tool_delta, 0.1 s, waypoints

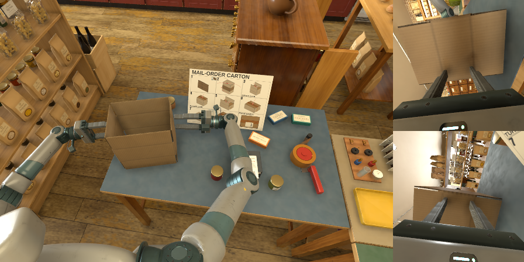R -110 884 661, -100 0 2, 0 100 0, 70. L -409 882 621, 99 0 12, 0 100 0, 70. Base. Camera 1029, -1 82 57, 100 2 0

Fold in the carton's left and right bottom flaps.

R502500488499499498500 L501500488500500502500 B500501500
